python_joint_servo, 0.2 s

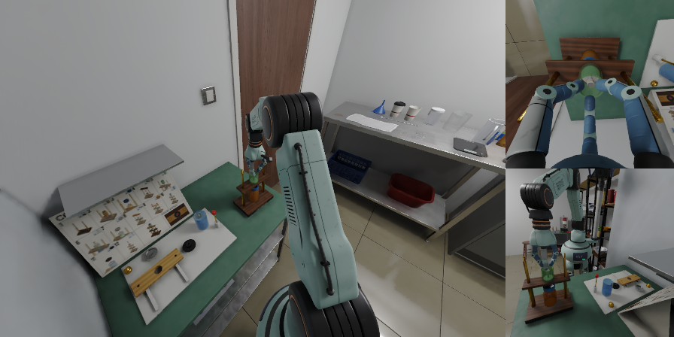R joints 29 35 82 3 58 -92, 507 -273 235, 1 1 -100, 47 88 1, 20, tips 0 -18 147, 16 9 147, -15 9 146. Torso joints 319. Base. Camera 32 154 781, 58 -51 -64, -66 -75 0
arm.servo_j([0.500, 0.617, 1.435, 0.054, 1.018, -1.608])
arm.gripper.move(0.020)
arm.move_thumb(0.000, -0.018, 0.147)
arm.move_index(0.016, 0.009, 0.147)
arm.move_middle(-0.015, 0.009, 0.146)
torso.move(0.319)
base.move(0.000, 0.000, 0.000)

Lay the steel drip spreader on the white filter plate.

arm.servo_j([0.499, 0.615, 1.433, 0.054, 1.022, -1.606])
arm.gripper.move(0.029)
arm.move_thumb(0.000, -0.024, 0.147)
arm.move_index(0.021, 0.012, 0.147)
arm.move_middle(-0.021, 0.012, 0.147)
